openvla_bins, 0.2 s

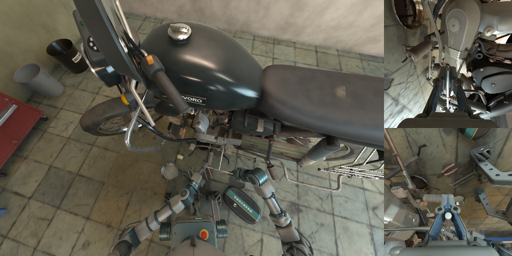R 245 287 803, -28 27 92, -27 90 -34, 0. L 82 237 816, 52 -61 60, -1 -71 -70, 7. Base. Camera 1231, 0 -36 -93

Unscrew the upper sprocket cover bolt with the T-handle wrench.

127 125 121 125 137 124 0 129 131 135 115 142 113 0 128 128 128
